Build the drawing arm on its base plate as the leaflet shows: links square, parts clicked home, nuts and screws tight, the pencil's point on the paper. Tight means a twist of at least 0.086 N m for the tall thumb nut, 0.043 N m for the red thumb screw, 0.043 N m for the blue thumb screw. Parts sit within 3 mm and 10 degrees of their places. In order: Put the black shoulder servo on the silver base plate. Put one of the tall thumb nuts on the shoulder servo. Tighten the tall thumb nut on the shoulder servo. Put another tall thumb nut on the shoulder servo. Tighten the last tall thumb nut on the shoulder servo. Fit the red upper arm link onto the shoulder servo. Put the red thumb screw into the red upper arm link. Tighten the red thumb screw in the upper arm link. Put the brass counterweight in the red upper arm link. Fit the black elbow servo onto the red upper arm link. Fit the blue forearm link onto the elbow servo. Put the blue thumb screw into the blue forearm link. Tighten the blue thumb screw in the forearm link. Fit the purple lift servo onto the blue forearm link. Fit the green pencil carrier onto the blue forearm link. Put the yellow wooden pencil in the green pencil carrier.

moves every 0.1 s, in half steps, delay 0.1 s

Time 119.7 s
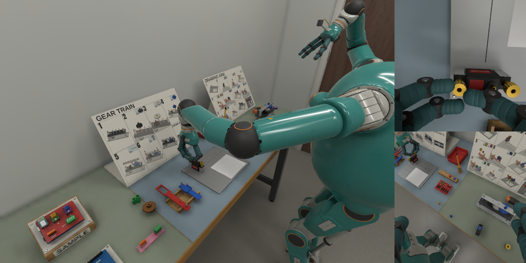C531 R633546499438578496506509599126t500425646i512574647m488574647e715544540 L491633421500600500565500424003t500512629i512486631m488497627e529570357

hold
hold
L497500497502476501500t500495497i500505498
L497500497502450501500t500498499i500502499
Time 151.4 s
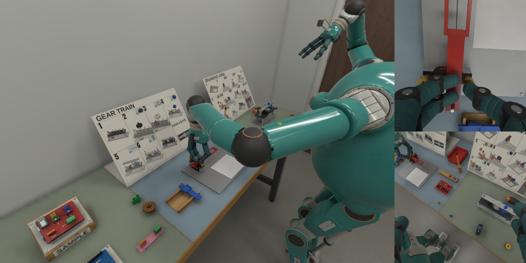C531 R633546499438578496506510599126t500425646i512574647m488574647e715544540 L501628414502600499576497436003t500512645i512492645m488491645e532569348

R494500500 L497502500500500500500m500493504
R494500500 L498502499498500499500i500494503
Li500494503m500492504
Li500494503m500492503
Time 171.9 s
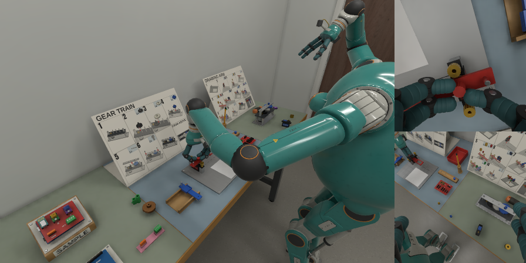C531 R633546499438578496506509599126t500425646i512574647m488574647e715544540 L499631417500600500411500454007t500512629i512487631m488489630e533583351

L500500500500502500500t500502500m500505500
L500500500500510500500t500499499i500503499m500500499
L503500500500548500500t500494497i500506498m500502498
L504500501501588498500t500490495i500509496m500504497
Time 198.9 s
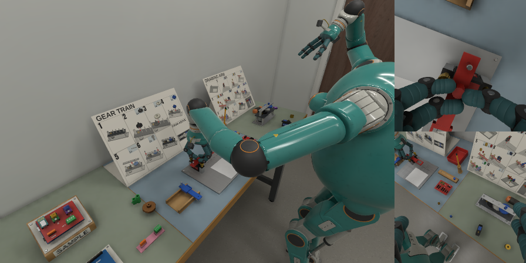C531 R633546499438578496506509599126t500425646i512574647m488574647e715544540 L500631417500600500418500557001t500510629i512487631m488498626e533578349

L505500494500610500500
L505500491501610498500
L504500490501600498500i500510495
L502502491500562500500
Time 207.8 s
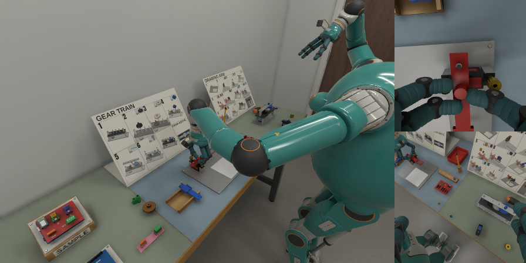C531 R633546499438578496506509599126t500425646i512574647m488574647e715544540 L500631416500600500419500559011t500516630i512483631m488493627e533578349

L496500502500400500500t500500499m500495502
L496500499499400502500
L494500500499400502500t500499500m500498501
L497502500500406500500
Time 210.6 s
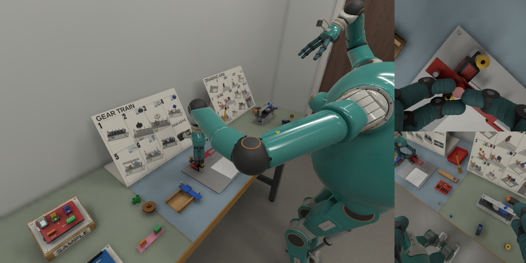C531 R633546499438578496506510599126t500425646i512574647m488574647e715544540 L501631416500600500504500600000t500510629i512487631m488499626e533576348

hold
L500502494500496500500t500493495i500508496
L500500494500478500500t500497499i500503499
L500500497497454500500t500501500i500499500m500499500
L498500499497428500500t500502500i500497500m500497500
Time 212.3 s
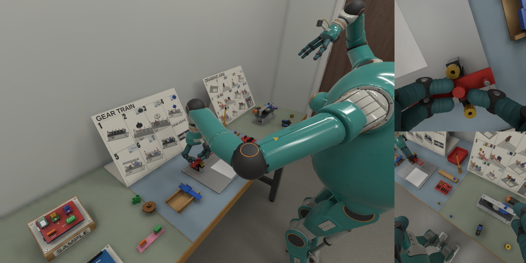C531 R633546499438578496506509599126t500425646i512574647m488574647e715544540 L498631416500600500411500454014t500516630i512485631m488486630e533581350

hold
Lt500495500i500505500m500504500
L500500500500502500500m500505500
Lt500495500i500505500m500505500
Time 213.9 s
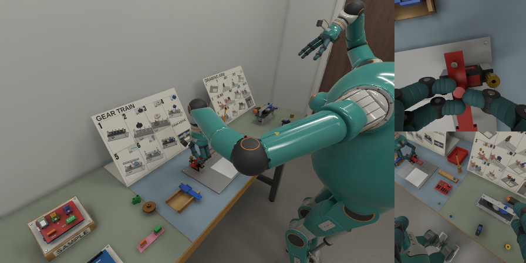C531 R633546499438578496506509599126t500425646i512574647m488574647e715544540 L500631416500600500447499585001t500511629i512488631m488499626e533577349

L502500491500602500500
L501500493500564500500
hold
hold
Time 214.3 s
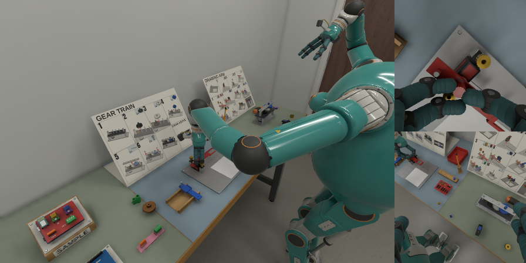C531 R633546499438578496506510599126t500425646i512574647m488574647e715544540 L501631416500600500504500600000t500511630i512488631m488499626e533575348

hold
L500500497500478500500t500495497i500506497
L500500497500452500500t500501500i500501500e502512501
L498500499497426500500t500502500i500498500m500498500
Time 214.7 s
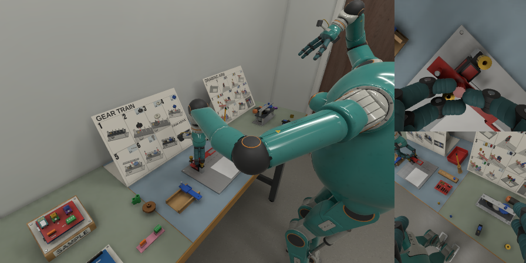C531 R633546499438578496506509599126t500425646i512574647m488574647e715544540 L501631416500600501488499599001t500512630i512488631m488499626e533576348

L497500500497408500500t500503500i500497500m500497500
L496500502500400500500t500503499i500495500m500495500
L495502503500398500500t500504500m500491502
L496502505499400502500t500503499i500499499m500490503
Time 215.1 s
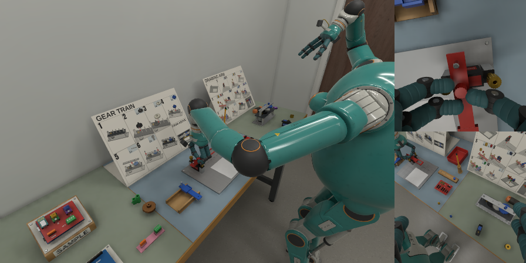C531 R633546499438578496506509599126t500425646i512574647m488574647e715544540 L500631416500600500432500573008t500515630i512485631m488496626e533577349

L496500505499400502500t500501500m500492503
L496500502500400500500m500495503
L494500500500400500500t500499500i500501500m500497502
L496500499500400500500
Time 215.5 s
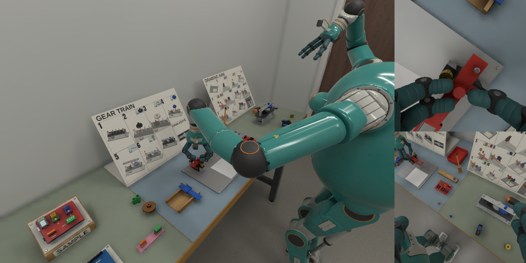C531 R633546499438578496506509599126t500425646i512574647m488574647e715544540 L499631417500600500400500497014t500517629i512484631m488486630e533580350

L496500499500406500500
L497500500497442500500m500499500
L500500500497480500500
L500500500
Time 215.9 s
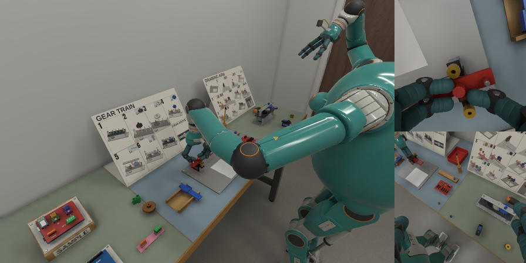C531 R633546499438578496506509599126t500425646i512574647m488574647e715544540 L498631417500600500411500453014t500516629i512485631m488485631e533581351

hold
Lt500496500i500504500m500504500
Lt500495500i500505500m500505500
L500500500500502500500i500505500m500505500
Lt500496500i500500499m500505500
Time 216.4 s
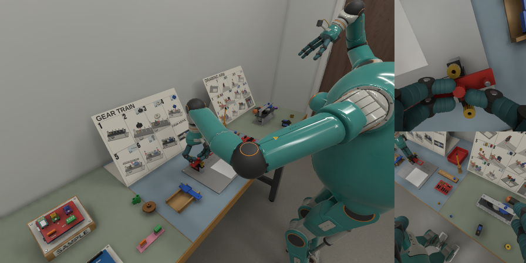C531 R633546499438578496506509599126t500425646i512574647m488574647e715544540 L499631417500600499411500453008t500513629i512487631m488488631e533581351

L498500499500502500500t500501500m500505500
Lt500502500m500505500
L500500500501510498500t500499499i500503499m500501499
L502500501503548500500t500495497i500506498m500502498
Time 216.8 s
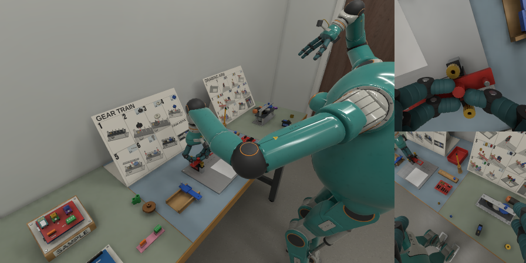C531 R633546499438578496506509599126t500425646i512574647m488574647e715544540 L498631416500600500411500455006t500513630i512486631m488494631e533581351

L504500501502588501500t500491495i500508496m500504496
L506500500500606500500i500508496
L506500500500608500500t500494497m500502499
L507500498501608498500t500493496m500501500e500496494
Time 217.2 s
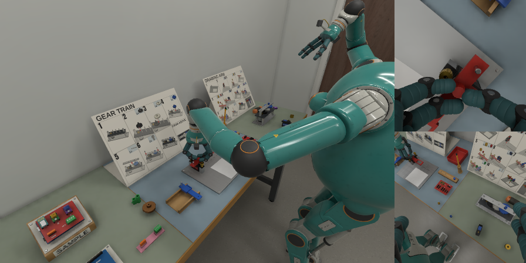C531 R633546499438578496506509599126t500425646i512574647m488574647e715544540 L499631417500600500402500519001t500510629i512487631m488497627e533579350

L507500495501610498500t500492495i500509495
L505500494500610500500m500502499
L504500493500608500500
L502500491501608498500t500491495i500511495m500503499
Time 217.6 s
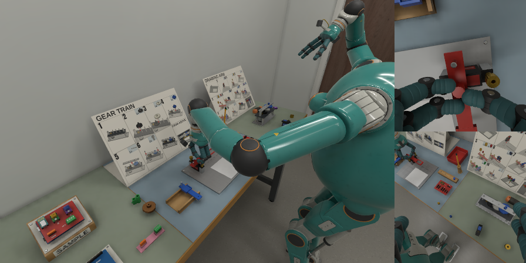C531 R633546499438578496506509599126t500425646i512574647m488574647e715544540 L500631416500600500456500590001t500510629i512487631m488498627e532577349

L502500491501602498500
L501500493500564500500m500501500
Lt500490494
L500502494500502500500
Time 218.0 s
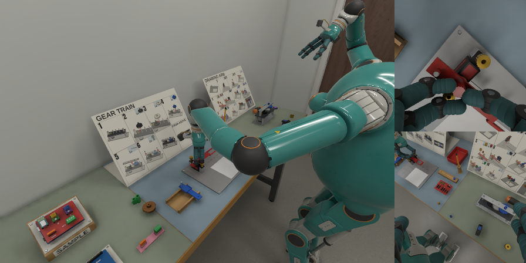C531 R633546499438578496506509599126t500425646i512574647m488574647e715544540 L501631416500600500504500600000t500511629i512487631m488500627e532575348

hold
L500502494500496500500t500493496i500508496
L498502496500478500500t500497499i500503499
L500500497498454499500t500501500i500499500m500499500
L498500499498428499500t500502500i500498500m500498500
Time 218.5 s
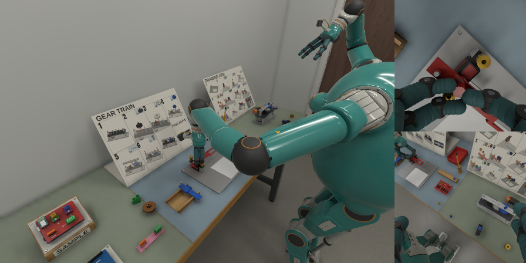C531 R633546499438578496506510599126t500425646i512574647m488574647e715544540 L501631416500600501498499600000t500511630i512488631m488500627e533575348

L497502500499410502500t500503499i500496500m500496500
L496502502499402502500t500504499i500495500m500495500
L495500503500400500500t500504500i500498500m500489502
L496500505500402500500t500503500m500490503
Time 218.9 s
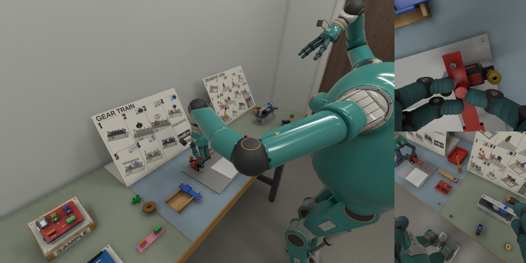C531 R633546499438578496506509599126t500425646i512574647m488574647e715544540 L500631416500600500441500580007t500515629i512484631m488496627e533577348

L497500503500402500500t500501500i500501499m500492503e502516507
L496500502500402500500t500499500
L494500500497402500500t500499500i500501499m500498501
L494502500497404500500i500501500
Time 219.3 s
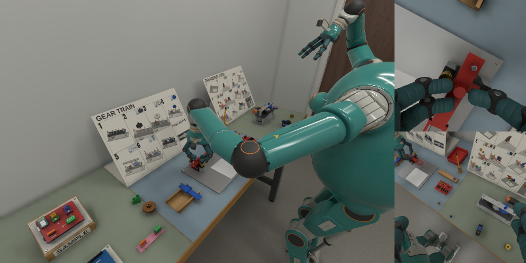C531 R633546499438578496506509599126t500425646i512574647m488574647e715544540 L499631416500600500400500509014t500517629i512484631m488486630e533580350

L496500502500410500500
L498500499500444500500m500499500
L498500499500480500500
hold
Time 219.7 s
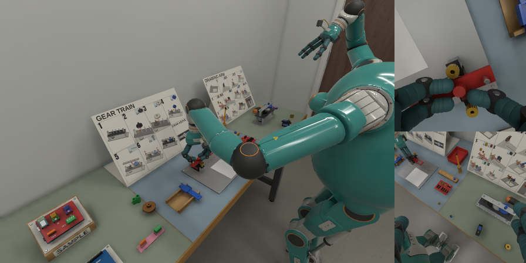C531 R633546499438578496506509599126t500425646i512574647m488574647e715544540 L499631417500600500409500459014t500516629i512485631m488486630e533581350

L500500500
Lt500496500i500504500m500504500
Lt500495500i500505500
L500500500500502500500i500505500m500504500
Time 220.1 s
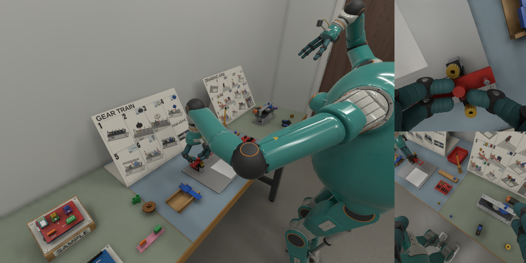C531 R633546499438578496506509599126t500425646i512574647m488574647e715544540 L499631417500600500409500458011t500514629i512486631m488487630e533581350

L500500500499504502500t500496500i500500499m500505500
Lt500501500i500499499
L500502500500502500500t500502500m500505500
L500502500501510498500m500505501
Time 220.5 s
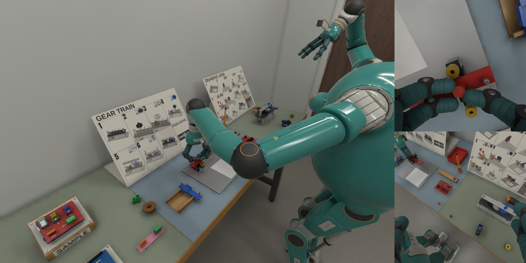C531 R633546499438578496506509599126t500425646i512574647m488574647e715544540 L499631417500600500408500460006t500513630i512486631m488492630e533581350

L503500500501544498500t500496498i500503499m500501499
L504500501500580500500t500492496i500506497m500503497
L504500501500590500500t500489494i500509496m500505495
L504500501501588498500i500509496
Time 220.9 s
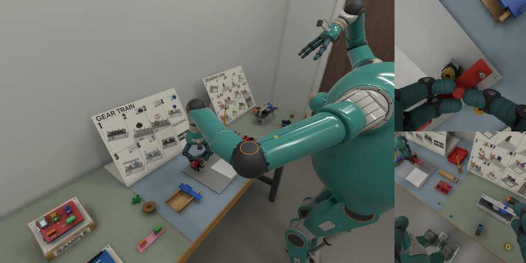C531 R633546499438578496506509599126t500425646i512574647m488574647e715544540 L499631417500600500400500499002t500511629i512487630m488495629e533580350

L506500500501586498500
L507500498502586501500t500491495m500502500
L505500497502586501500i500510495
L507500495500586500500
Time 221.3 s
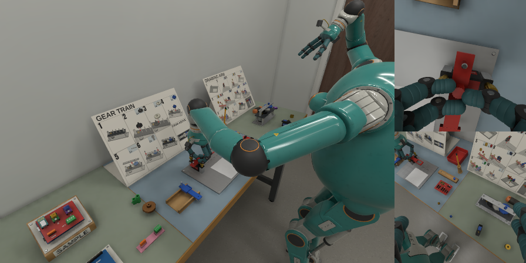C531 R633546499438578496506509599126t500425646i512574647m488574647e715544540 L500631417500600500420499561000t500510629i512487631m488499627e533578349

L505500494500586500500
L504500493501586498500
L504500493500586500500
L502500491500580500500t500490494
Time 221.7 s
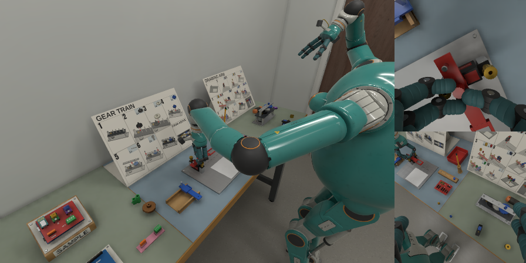C531 R633546499438578496506510599126t500425646i512574647m488574647e715544540 L500631416500600500482500598000t500510629i512487631m488500627e532575348

L501500493500550500500
hold
hold
hold
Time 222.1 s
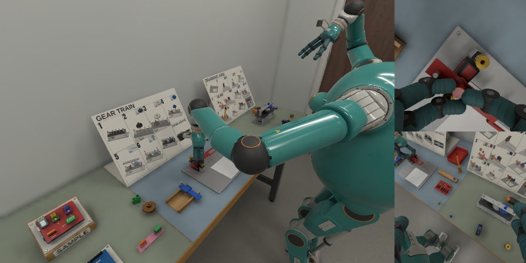C531 R633546499438578496506510599126t500425646i512574647m488574647e715544540 L501631416500600500504500600000t500510629i512487631m488499627e532575348

L501500496498478499500t500495497i500505498
L501500496498452499500t500500499i500501500m500501500
L500500497500422500500t500502500i500498500m500498500e502514501
L500500500499396502500t500503500i500496500m500497500
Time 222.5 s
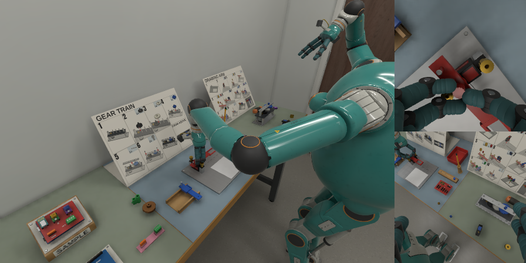C531 R633546499438578496506509599126t500425646i512574647m488574647e715544540 L500631416500600500481500598001t500512630i512488631m488500627e532575348

L497502503499386502500t500503500i500495500m500495500
L495500503499384502500t500504500i500496500m500490502
L493502502500384500500i500499500m500490503
L493500502500386500500i500502500m500491503
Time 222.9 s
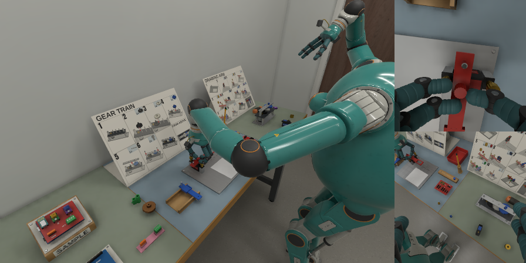C531 R633546499438578496506509599126t500425646i512574647m488574647e715544540 L500631416500600500413500550011t500516630i512483631m488493628e533578349

L494500500498386499500
L496500499497394500500t500499500m500497501
L497500500499434502500
hold
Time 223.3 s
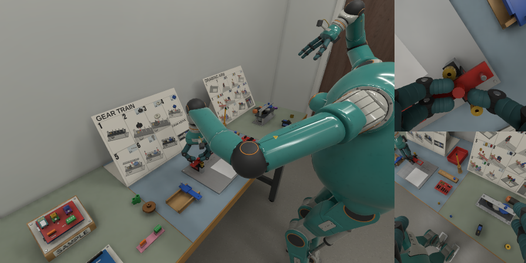C531 R633546499438578496506509599126t500425646i512574647m488574647e715544540 L499631416500600500404500473014t500516630i512485631m488486630e533580350

hold
L502500501500500500500
hold
L500500500
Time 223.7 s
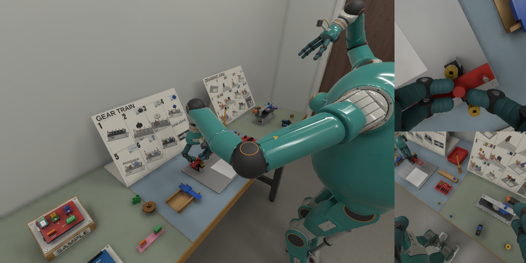C531 R633546499438578496506509599126t500425646i512574647m488574647e715544540 L499631417500600500405500469013t500516630i512485631m488486630e533580350

Lt500496500i500505500m500504501
Lt500495500
Lt500495500i500505500m500505500
L500502500500502500500t500496499i500500499m500506499
Lt500501500m500506500
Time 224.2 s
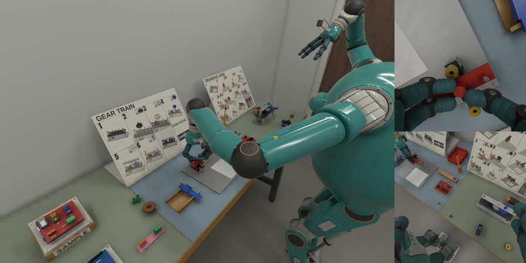C531 R633546499438578496506509599126t500425646i512574647m488574647e715544540 L499631417500600500405500469006t500512630i512488632m488489631e533580350

Lm500505500
L500500500500502500500t500496497i500506497m500502498
Lt500490494i500510496m500504496
L500500500500502500500t500490494i500510496m500504496
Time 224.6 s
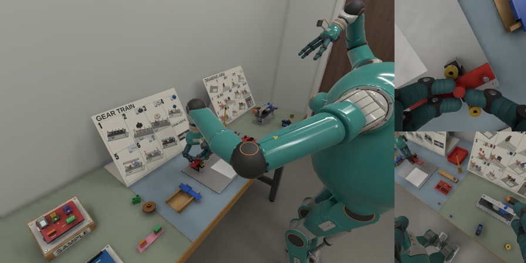C531 R633546499438578496506509599126t500425646i512574647m488574647e715544540 L499631417500600500404500471003t500511629i512487630m488495630e533580350

Lt500494496i500508497m500501499
L500500500500504500500t500494496i500509496
L502500501500522500500
L502500501500536500500t500493496i500510496m500501500
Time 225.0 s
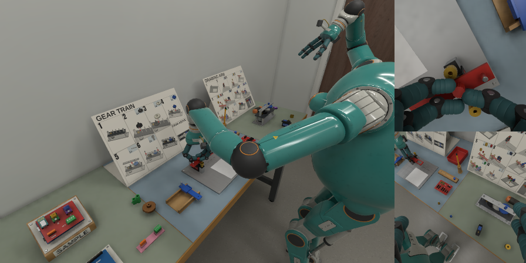C531 R633546499438578496506509599126t500425646i512574647m488574647e715544540 L499631417500600500404500472001t500511629i512487631m488497628e533580350

L502500501500526500500
L500500500500510500500
Lt500492495i500511495
Lt500491494i500512494m500502499
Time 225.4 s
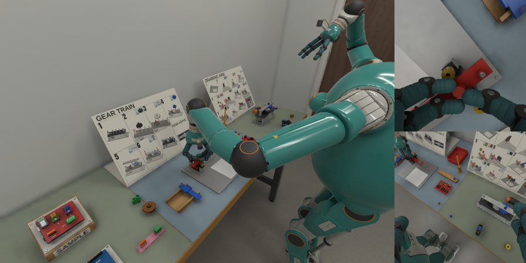C531 R633546499438578496506509599126t500425646i512574647m488574647e715544540 L499631417500600500401500490001t500510629i512487631m488498628e533580350

Lt500493495i500510495
Lt500498499i500504499m500501500
Lt500501500i500499500m500498500
Lt500503500i500498500m500496500
Lt500504500i500496500m500495501
Lt500504500i500495500m500495501
Lt500505500i500495500m500489502
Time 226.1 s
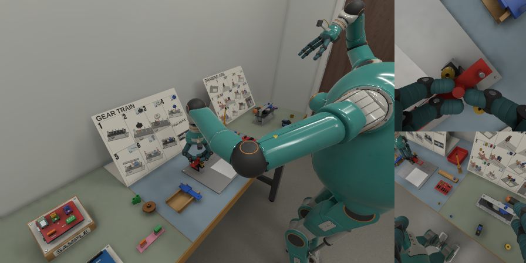C531 R633546499438578496506509599126t500425646i512574647m488574647e715544540 L499631417500600500401500490007t500514630i512485632m488495628e533580350

Li500498499m500490502
Lm500492502
Li500502499m500496501
Lm500498501
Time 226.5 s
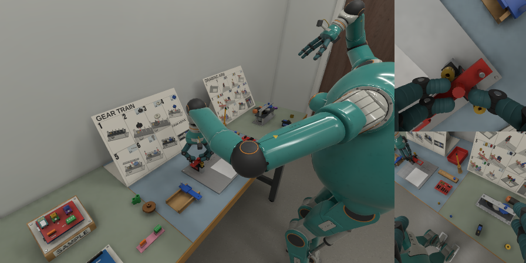C531 R633546499438578496506509599126t500425646i512574647m488574647e715544540 L499631417500600500401500490017t500518630i512482631m488485630e533580350

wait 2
Lt500494500i500505500m500505500
hold
Li500505500
Lt500496500i500502500m500505500
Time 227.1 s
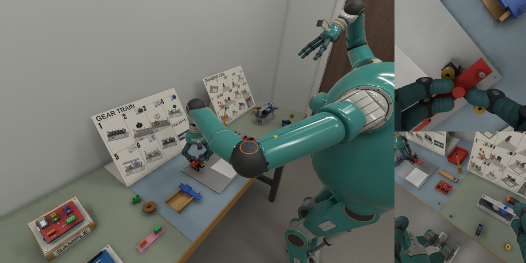C531 R633546499438578496506509599126t500425646i512574647m488574647e715544540 L499631417500600500401500490010t500514630i512486631m488487630e533580350

Lt500497500i500499500m500505500
L500500500t500502500i500499500
Lm500505500
Lt500496497i500505498m500502498
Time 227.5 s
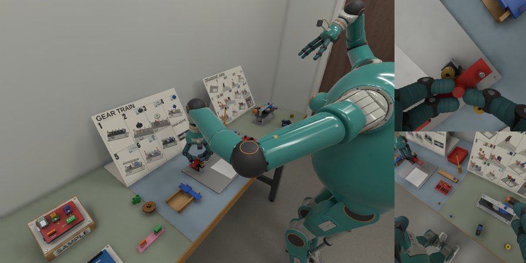C531 R633546499438578496506509599126t500425646i512574647m488574647e715544540 L499631417500600500401500490005t500512630i512486631m488493630e533580350

Lt500490494i500509496m500505496
Lt500487492i500512494m500507495
Lt500491494i500509495m500504497
L502500501500502500500t500490494i500511495m500503499
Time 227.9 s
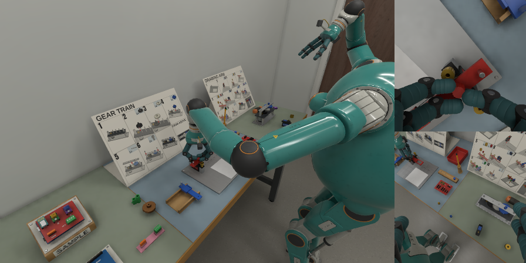C531 R633546499438578496506509599126t500425646i512574647m488574647e715544540 L499631417500600500401500490000t500510629i512487631m488499627e533580350

Li500512494
Lt500490494
L503500500500504500500t500488492i500514493m500503498
L503500500500520500500
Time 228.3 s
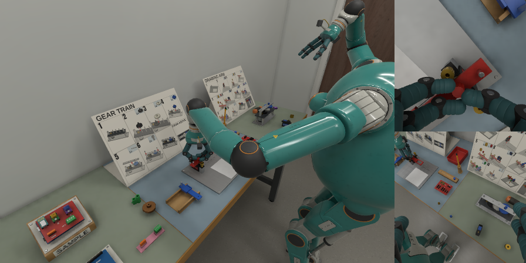C531 R633546499438578496506509599126t500425646i512574647m488574647e715544540 L499631417500600500400500491000t500510629i512487631m488499627e533580350

L503500500501536498500t500487492m500504498
L503502500500528500500
hold
L503502500500504500500
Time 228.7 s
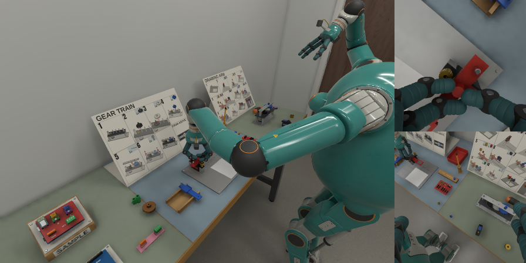C531 R633546499438578496506509599126t500425646i512574647m488574647e715544540 L499631417500600500400500509000t500510629i512486631m488500627e532579350

hold
hold
L503502500500514500500
L504502498500524500500
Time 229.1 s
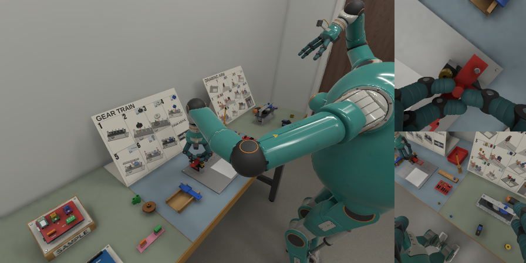C531 R633546499438578496506509599126t500425646i512574647m488574647e715544540 L499631417500600500400500510000t500510629i512486631m488500627e532579350

L504502498500518500500i500515492
hold
hold
L500500500
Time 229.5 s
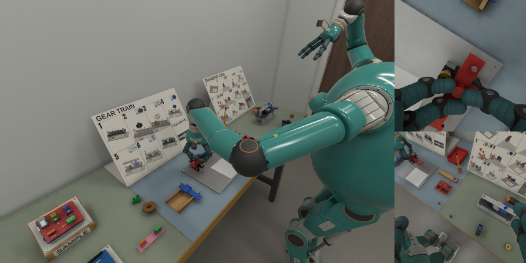C531 R633546499438578496506509599126t500425646i512574647m488574647e715544540 L499631417500600500402500521000t500510629i512487631m488500627e532579350

hold
hold
hold
L500500500
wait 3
Lt500488493
Lt500494497i500508497m500502499
Lt500501500i500501500m500499500
Lt500502500i500498500m500498500
Lt500503500i500497500m500497500
Lt500504500i500495500m500496500
